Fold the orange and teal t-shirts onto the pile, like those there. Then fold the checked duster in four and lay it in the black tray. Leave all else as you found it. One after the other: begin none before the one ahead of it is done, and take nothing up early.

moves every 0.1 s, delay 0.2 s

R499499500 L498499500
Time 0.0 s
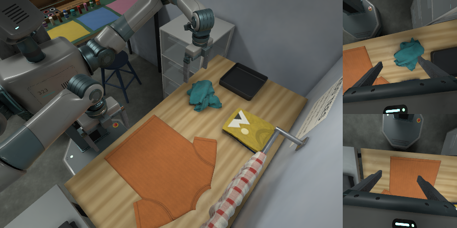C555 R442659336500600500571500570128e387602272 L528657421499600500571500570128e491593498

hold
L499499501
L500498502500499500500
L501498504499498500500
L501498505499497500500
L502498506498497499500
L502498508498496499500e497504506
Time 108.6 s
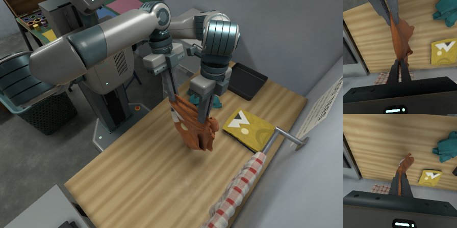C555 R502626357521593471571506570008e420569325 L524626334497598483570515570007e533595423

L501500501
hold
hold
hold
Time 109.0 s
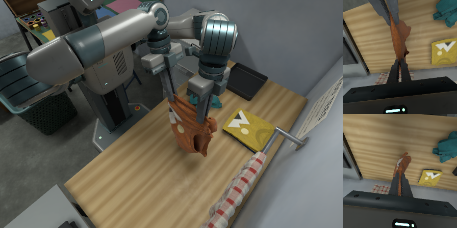C555 R501626356521593471571506570008e420569325 L523626334497598483570515570007e533595422

R499499501
hold
hold
hold
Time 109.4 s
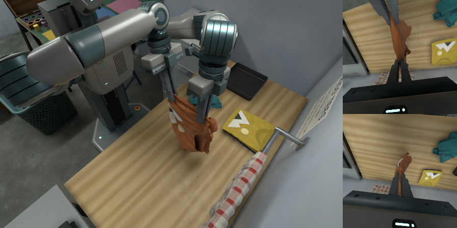C555 R501626356521593471571506570008e420569325 L523626334497598483570515570007e533595422

hold
hold
hold
hold
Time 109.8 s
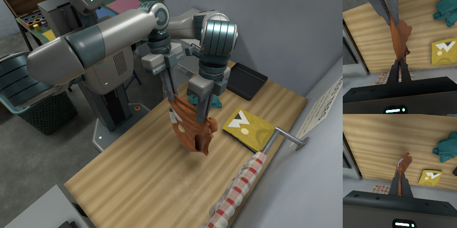C555 R501626356521593471571506570008e420569325 L523626334497598483570515570007e533595422

hold
hold
hold
hold
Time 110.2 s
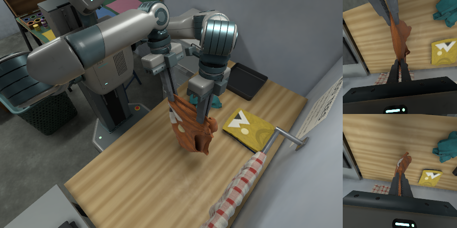C555 R501626356521593471571506570008e420569325 L523626334497598483570515570007e533595422

hold
hold
hold
hold
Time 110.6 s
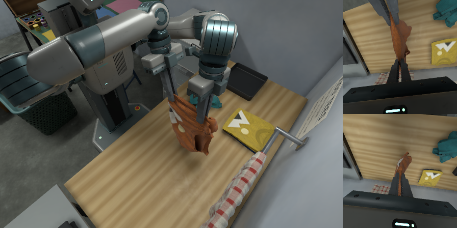C555 R501626356521593471571506570008e420569325 L523626334497598483570515570007e533595422

hold
hold
hold
hold
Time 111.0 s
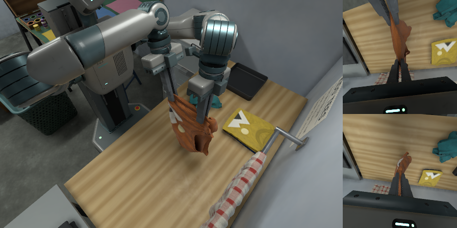C555 R501626356521593471571506570008e420569325 L523626334497598483570515570007e533595422

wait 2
R494499491499499499500 L495499491499499499500
R488499480498499498500 L490499482497498499500
R484500472497498497500 L486500474496498498500
R483501469497498497500 L486500471496498498500
R485501470497498497500 L487501471496498497500
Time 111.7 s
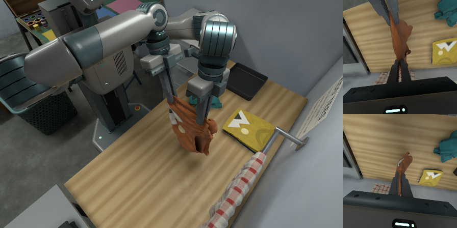C555 R500626354522593470571506571008e417570323 L522626331497598481570515570007e531595421

R486501471497498497500 L489502472495497497500
R488502472496498497500e476509483 L490502473494497497500
R490503473496497497500e477509485 L492503474494497498500
R493504474496497497500 L495504475494497498500
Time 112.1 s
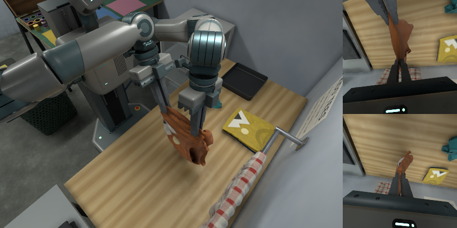C555 R494626343526591467569506572008e408573316 L518626321500597477568517571007e526595414

R496507475496497497500 L498507476494497498500
R500517475496498497500 L502517476494498498500
R504527477496499498500 L505527477494498499500e501517491
R505537482496500499500 L507537482495499500500e509523496
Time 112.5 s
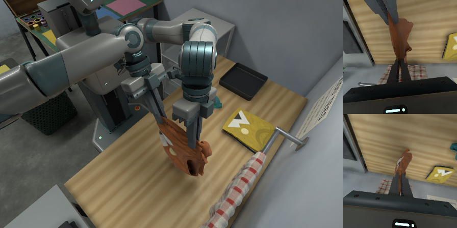C555 R492628333531588464567507574008e400576311 L515628312504595471566520573007e522596410

R506542490496500500500 L507542490495499501500
R509543502497500502500 L509543501495500503500
R512542512497500504500 L513542512495501505500
R519541522497501505500 L519541521495501506500
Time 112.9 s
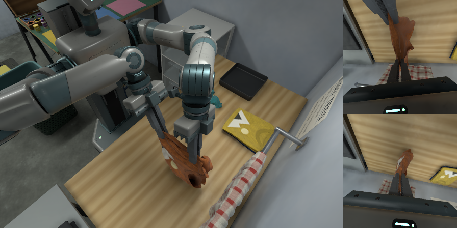C555 R493640325533586461566509574008e400583306 L517640304504594465565524573007e524603409

R523541527497501506500e550509515 L523541527496501507500
R525540530498501506500 L525540529496501507500e537535535
R524539529498500506500 L525539529496501507500
R523537529498500506500 L524537528495501508500
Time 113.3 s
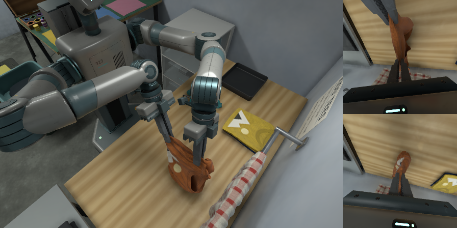C555 R499655331528586458566515574008e413587308 L523655309498592460563532571007e537615418

R522536527498500506500 L523536527495502508500
R522534527498501506500 L522534526495502508500
R521533526498501506500 L522533526495502508500
R520531525498501505500 L521531525495501508500
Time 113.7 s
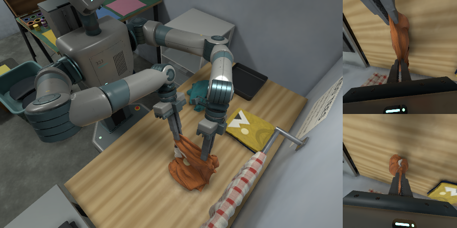C555 R508668340521587455565522573008e431591316 L531668319489589456561541568007e549628431

R519529525498501505500 L520529524496501507500
R519526524498500505500 L519526523496501507500
R518524523497500505500 L518525522496501506500e509525528
R517522521497500505500 L518523522496501506500e508522527
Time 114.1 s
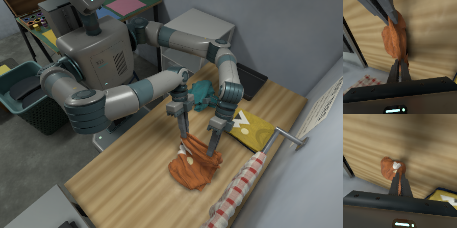C555 R515680348514587453564528571008e446598324 L539680327480585451558551564007e556640443

R516521520497501505500 L516521520496502506500
R515519519497501505500 L515518519496502506500
R514517518497501504500 L514517517496501505500
R513515517498500504500 L514516517496501505500
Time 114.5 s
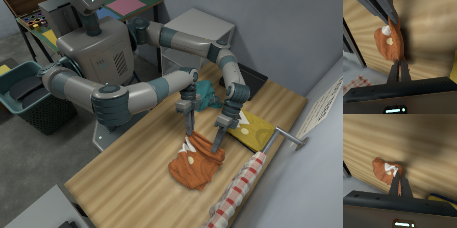C555 R522688356508586450562535570008e457604334 L546688335473581448555558561007e559648454

R512514517498500504500 L513515516497501504500
R512514516498500504500 L513513516497501504500
R511512515498501504500 L511512514497501504500
R507508510 L508508510
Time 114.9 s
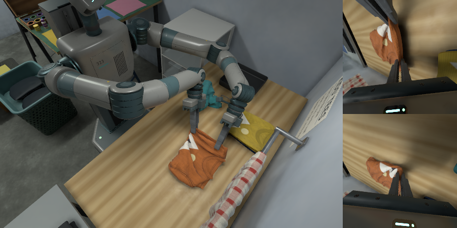C555 R527694362503585447561540568008e465609343 L551695341467577445552564557007e560655461

hold
hold
hold
hold
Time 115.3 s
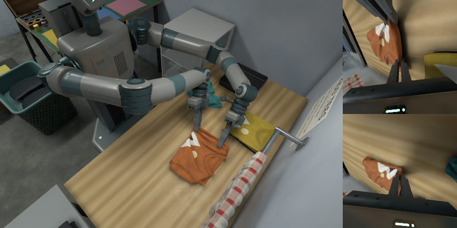C555 R531698366499584446560544567008e470613350 L555698344464574443550567555007e560658465

R500498501500500500522 L500498501500500501522
R500497502 L500497502
R501496502 L500495502
R501495502 L500495502
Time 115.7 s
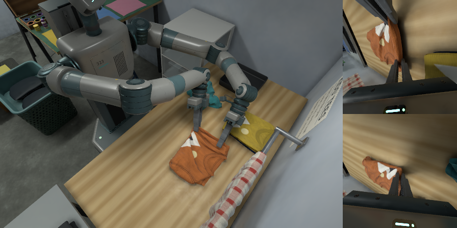C555 R531698366499584446560544567016e470613350 L555698344464574443550567555025e560658465

hold
R500496502 L501497502
R504493507 L506494508501500499500
R509488513501500499500 L512489514502500498500
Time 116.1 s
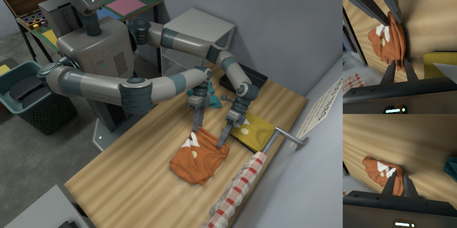C555 R531697367499584446560544567030e470613351 L555697345463574443549567555029e560658465

R511484514502500499500 L513485517503499497500
R508481510504500498500 L511483515505499497500
R500478499507501496500 L507481509508500494500
R492476488510501494504e481483469 L504479504511500491504
